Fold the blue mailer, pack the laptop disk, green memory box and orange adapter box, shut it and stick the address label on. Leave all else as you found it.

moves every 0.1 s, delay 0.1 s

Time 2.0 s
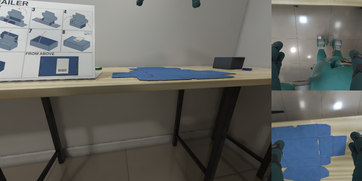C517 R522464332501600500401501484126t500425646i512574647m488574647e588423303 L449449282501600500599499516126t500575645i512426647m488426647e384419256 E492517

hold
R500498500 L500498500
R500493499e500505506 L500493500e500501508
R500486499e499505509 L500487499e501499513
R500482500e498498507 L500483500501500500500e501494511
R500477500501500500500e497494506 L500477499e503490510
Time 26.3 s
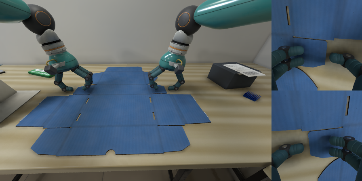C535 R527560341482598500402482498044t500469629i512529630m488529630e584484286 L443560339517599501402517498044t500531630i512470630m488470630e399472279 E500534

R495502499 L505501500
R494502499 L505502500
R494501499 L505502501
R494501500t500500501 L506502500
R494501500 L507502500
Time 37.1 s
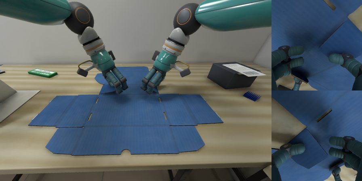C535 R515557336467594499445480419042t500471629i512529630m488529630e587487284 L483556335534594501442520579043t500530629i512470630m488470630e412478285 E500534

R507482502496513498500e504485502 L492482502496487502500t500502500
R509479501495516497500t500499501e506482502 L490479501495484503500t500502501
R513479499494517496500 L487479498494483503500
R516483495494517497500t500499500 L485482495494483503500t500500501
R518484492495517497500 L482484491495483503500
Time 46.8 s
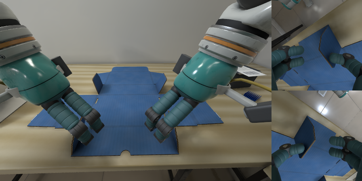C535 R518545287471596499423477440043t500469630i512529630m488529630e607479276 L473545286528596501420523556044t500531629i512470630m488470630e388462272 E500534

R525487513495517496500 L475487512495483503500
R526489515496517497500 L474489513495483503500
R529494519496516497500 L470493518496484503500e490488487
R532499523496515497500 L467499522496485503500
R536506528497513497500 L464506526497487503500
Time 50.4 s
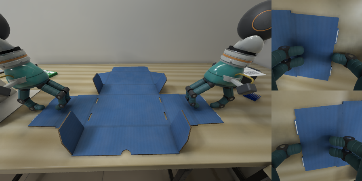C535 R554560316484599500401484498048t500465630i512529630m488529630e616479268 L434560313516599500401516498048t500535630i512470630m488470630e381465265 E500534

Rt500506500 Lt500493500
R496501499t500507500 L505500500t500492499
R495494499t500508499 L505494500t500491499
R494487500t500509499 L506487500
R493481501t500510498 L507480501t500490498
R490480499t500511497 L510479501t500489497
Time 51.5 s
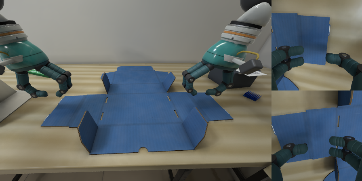C535 R548547316483599500402483498037t500476628i512529630m488529630e615474270 L440547314517599500402517498037t500524627i512470630m488470630e381459265 E500534

R512497500 L488496500t500507502
R517498501t500497501 L483498500e494495492
R514499501t500498501 L485499500
R508499500 L492499500
hold
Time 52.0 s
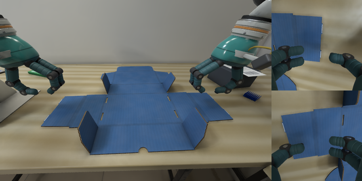C535 R554545316483598500402483498043t500469629i512529630m488529630e618472267 L434545314517598500402517498044t500531629i512470630m488470630e379457262 E500534

hold
hold
R510504502 L504505500500499500500
R519508505500499500500 L509510499
R524511506 L511516498500498500500
R524513506500499500500 L510519499
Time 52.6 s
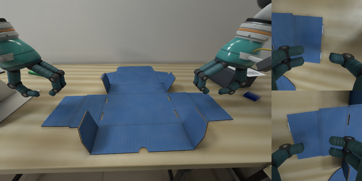C535 R558547317483598499402483497044t500469630i512529630m488529630e620473265 L436547313517598500402517497044t500531629i512470630m488470630e380458263 E500534

R519518504500499500500e503503496 L506521499500499500500
R512522503500499500500 L503521500
R506522501 L500518500
R502519500 L500513500
R500511500 L500506500
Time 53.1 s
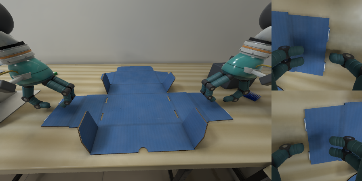C535 R567557318482598499402482496044t500469630i512529630m488529630e621476263 L439558313517598501402517495044t500531629i512470630m488470630e382464266 E500534

hold
L500500500
hold
hold
R500501500
L500501500
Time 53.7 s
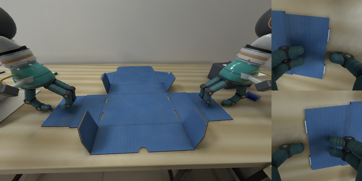C535 R567560319482598499402482496044t500469630i512529630m488529630e621478264 L439560313517598501402517496044t500531629i512470630m488470630e382465266 E500534

R500502500 L500502500
R500502500
R499502500 L500501500
L501502500
R497502500 L503502500
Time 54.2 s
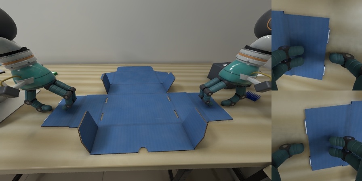C535 R567560319483598499402483496043t500469629i512529630m488529630e620478264 L439560313517598501402517496044t500531629i512470630m488470630e382466266 E500534

R495502500 L505501501
R494501499 L506501501
R494501499 L505501500
R494501500 L505500500
R493501500 L506500500
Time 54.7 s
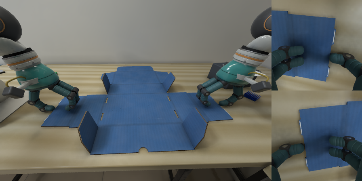C535 R564560319483598499402483496043t500469629i512529630m488529630e620478265 L441561313517599501402517496044t500531629i512470630m488470630e383466268 E500534

R493501499 L506500501t500500501
R493501499 L507500501
Rt500503500 L506501500
R495502500t500505500 Lt500495500
Rt500506500
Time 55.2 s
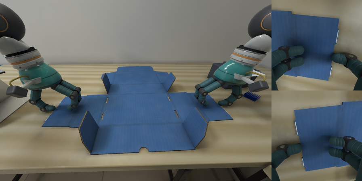C535 R563560319484599499401484496048t500465630i512529630m488529630e619478266 L442560313516599501401516495049t500536630i512470630m488470630e384466269 E500534

Rt500507500 Lt500493499
R495501499t500508500 L504501500t500492499
R495496500500500505500 L504496500t500491499
R495490500500500508500t500509499 L505489500t500491499
R495485500500500508500t500510498 L507484500t500490498
R493483499500499507500t500511497 L508483500t500489497
R491484499t500512496 L509484500
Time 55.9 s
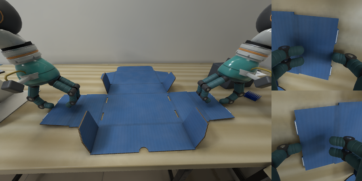C535 R563555318476597499403476496048t500465632i512529630m488529630e622477263 L443556313516599501401516495048t500535631i512470630m488470630e384464268 E500534

R488485500t500512496 L511486500t500488496
R486486500500500502500t500512496 L513487500
R484487500 L515488501t500488496
R484490499t500510498 L515491501
R486493499 L513494500
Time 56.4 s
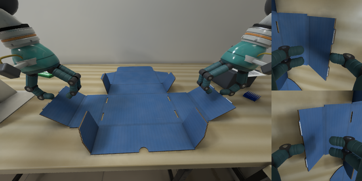C535 R559547319474596499404474496040t500473627i512529630m488529630e621474264 L447548314516599501401517495042t500529627i512470630m488470630e385461269 E500534

R497498500499500498500t500503501 L502497500
R508500501500500495500t500500502 L491498499t500499502
R514499501501500494500t500496502 L485498499t500504503
R514498501501500494500t500493502 L485497499t500507502
R509500500500500496500t500493501 L491499500t500507502e497495496
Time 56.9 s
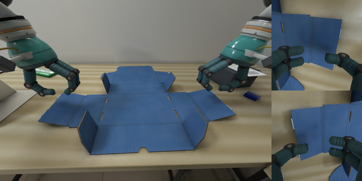C535 R561545318479598499402479495036t500476628i512529630m488529630e621472264 L445546313517598501402517496037t500524628i512470630m488470630e383460267 E500534

R503500500t500495501 Lt500505501
hold
hold
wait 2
L499501499
R499501500
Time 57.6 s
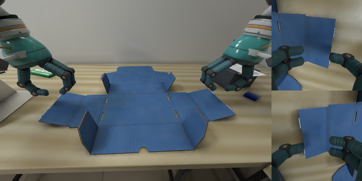C535 R563545318483598499402483495044t500469629i512529630m488529630e621472264 L443545313517598501402517495044t500531629i512470630m488470630e382458266 E500534

hold
hold
hold
R498496492500500499500t500510500i500492500m500492500 L510496500500500502500t500490500i500508500m500508500
R495491484500500498500t500514500i500488500m500488500 L522492501500500504500t500487500i500512500m500512500
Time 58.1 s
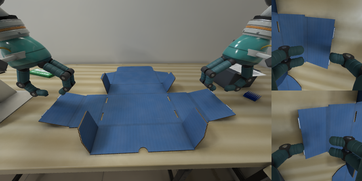C535 R562545318483599499402483496043t500469629i512529630m488529630e621472264 L443545313517599501402517495043t500531630i512470630m488470630e382458265 E500534

R492487477500500496500i500488500m500488500e504487496 L533488502500500506500t500488500i500512500m500512500
R490484472500500495500t500507500i500495500m500495500 L540486501499500508500t500495500i500503500m500507500
R489481468500500495500i500495500m500495500 L545486502499500508500t500500498i500503499m500503499
R489481466499500495500t500498498i500496498m500496498 L547489502500500506500t500504500i500503500m500503500
R488482465499500494500t500498500i500497500m500497500 L547498501t500499500i500504500e540499523
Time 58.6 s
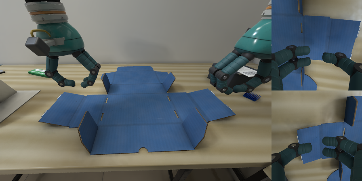C535 R558536303491600500400491496016t500483630i512517630m488517630e623466262 L464538314505600500400505495020t500519629i512481630m488482630e396456278 E500534

R486483465499500493500t500501499i500498499m500498499 L546508500500500500500t500497501
R484490465496499492500t500509496i500493497m500493497 L545515500500500497500t500494497i500504498m500504498
R482499467494499491500t500502499i500499500m500499500 L544519501500500495500t500488493i500510495m500510495
R482508470493499489500t500505498i500496499m500496499 L540520500500500494500t500499500i500502500m500501500
R483514474492499489500t500497503i500504503m500504503e469511529 L535519500501500494500t500497499i500503499m500503499
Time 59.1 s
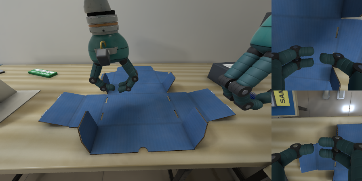C535 R549532283509599494401509494008t500486627i512512629m488512629e616464270 L491546314509600500401509495004t500511625i512490628m488490627e419463289 E500534

R485516479493499490500 L528519500501500496500t500505504i500495503m500495503
R488516484494499492500 L520521500500500497500e517513503
R491518490496500495500i500502500m500502500 L511523500
R494521494497500497500 L504524500
R497525497498500498500 L501520500
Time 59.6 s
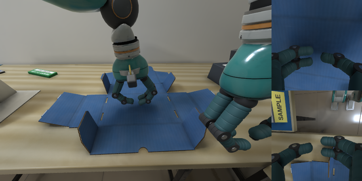C535 R543541275522596485403521492014t500484630i512515631m488515631e605470279 L500556315513599500401513495013t500516629i512486630m488486630e427470290 E500534

R499527500 L499514500
R500524501 L499511500
R500518501 L500510500
R500510501 L501509499
Lt500502504
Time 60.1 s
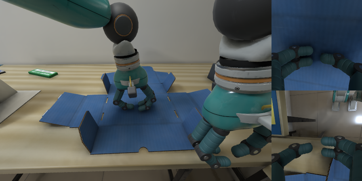C535 R543553275523596484403522492014t500484630i512515630m488515630e602479280 L500562315513599501401513495012t500514626i512485630m488485630e428475290 E500534

L501508499500500499500t500503504
R500500501 Lt500503505
Lt500504506
hold
Lt500504507
R501499502 Lt500505507
R501498503 Lt500505507
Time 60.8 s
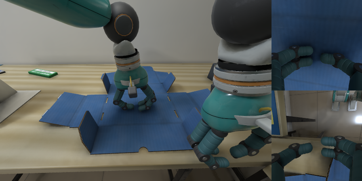C535 R543553275523596484403522492014t500484630i512515630m488515630e602479280 L500561315513599501401513495012t500514627i512485630m488485630e428474290 E500534

Lt500506507
Lt500506508
hold
Lt500507508
R500498506 L501511499t500507508
R499495514 L501514500
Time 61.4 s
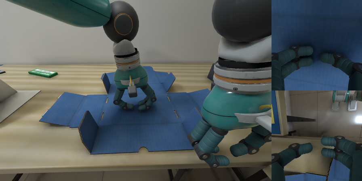C535 R543553276523596484403522492014t500484630i512515630m488515630e602479280 L500561315513599501401513495012t500515628i512485630m488485630e428474291 E500534

R499491519499500500500 L501515500t500508508
R499487520498500500500
R499485522498500500500 Lt500509509
R499485526498500500500
R499487529497500500500
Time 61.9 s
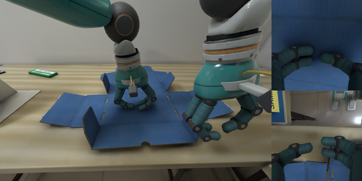C535 R542546285523595481403522490014t500484630i512515630m488515630e600475281 L501561316513599502401513495012t500514628i512485630m488485630e428474291 E500534

R499491532498500499500m500500501 Lt500511510
R499496533498501499500m500501502 L499515495t500512510
R499503531498501499500m500504504
R500510528497501499500m500508506 Lt500513510
R500515524m500512509 Lt500514510
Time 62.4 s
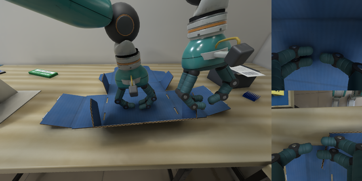C535 R541542301523594476403521489009t500484630i512515630m488504623e594473285 L501561317513599502401513495011t500514628i512485630m488485630e429475291 E500534

R501510516498500499500m500515510 Lt500514511
R501497507m500520514e495495503 Lt500515511
R501484502m500520513
R501477501m500520512 Lt500516511
R500478505500501499500 Lt500516511
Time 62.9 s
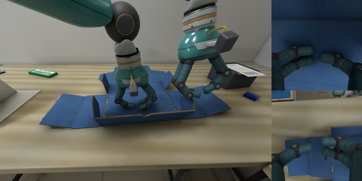C535 R541537305523594475403521489017t500484630i512515630m488521635e593470286 L501561316513599502401513495012t500514628i512485630m488485630e429474291 E500534

R500483511501501499500m500506502 Lt500517511
R500490519503500500500m500493496
R500495529505499500500m500489494 Lt500517511
R499497539506500500500m500490495
R499499547507500500500m500494497
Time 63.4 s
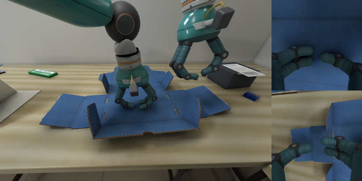C535 R541531317523595481403522491016t500484630i512515630m488518632e588467287 L501561316513599502401513495013t500515629i512485630m488485630e429474291 E500534

R499500551509500500500 Lt500517510
R499500552509500500500e477496507
R499500551509500500500e475496507
R499500551509499500500
R499505548508499500500
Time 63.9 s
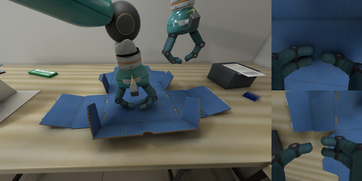C535 R540531342523597494403522494014t500484630i512515630m488515631e578466291 L501561316513599502401513496013t500516629i512485630m488485630e429474291 E500534

R499513543506500500500 Lt500516509
R499519535504500500500
R499520524
R499515514
hold
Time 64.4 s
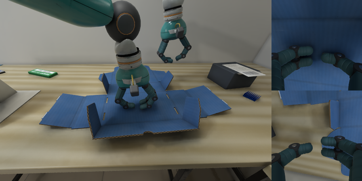C535 R540538360522598500403522495014t500484630i512515630m488515631e557471292 L501561316513599502401513496014t500516628i512485630m488485630e429474291 E500534

R500502503 Lt500515509
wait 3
Lt500514509
hold
R499502500
R499503500
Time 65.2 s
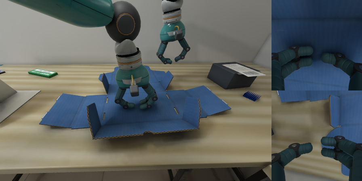C535 R540539361522598501403522495014t500484630i512515630m488515631e554473292 L501561316513599502401513496014t500516628i512485630m488485630e429474291 E500534

hold
Lt500514509
R500501501
R500502501
R498509502500499500500 Lt500513509
R497518504500498500500
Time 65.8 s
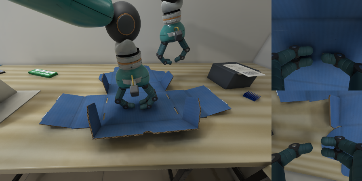C535 R539540361522598501403522495014t500484630i512515630m488515631e554473292 L501561316513599502401513496014t500516628i512485630m488485630e429474291 E500534

R497521504500497500500
R498514502
R499506502
hold
hold
